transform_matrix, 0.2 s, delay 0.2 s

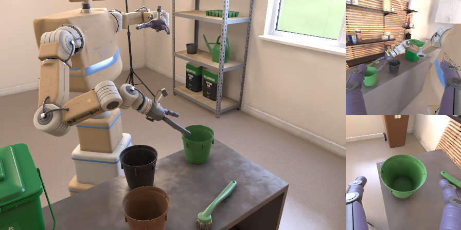R 479 -302 172, 76 34 -56, 41 -91 0, 126, tips 0 -74 146, 0 74 147. L 286 113 439, 0 -100 -7, -99 -1 13, 126, tips 0 75 146, 0 -74 147. Camera 603 -1204 667, -15 88 -45, 99 17 -1
right matrix: 0.507 0.413 0.756 0.479 0.234 -0.911 0.341 -0.302 0.830 0.004 -0.558 0.172; gripper: 0.126; thumb: 0.000 -0.074 0.146; index: 0.000 0.074 0.147
left matrix: 0.131 -0.991 -0.002 0.286 -0.071 -0.007 -0.997 0.113 0.989 0.131 -0.071 0.439; gripper: 0.126; thumb: 0.000 0.075 0.146; index: 0.000 -0.074 0.147

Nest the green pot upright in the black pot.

right matrix: 0.508 0.413 0.756 0.485 0.233 -0.911 0.341 -0.299 0.829 0.003 -0.559 0.165
left matrix: 0.130 -0.992 -0.003 0.286 -0.071 -0.007 -0.997 0.113 0.989 0.130 -0.071 0.439
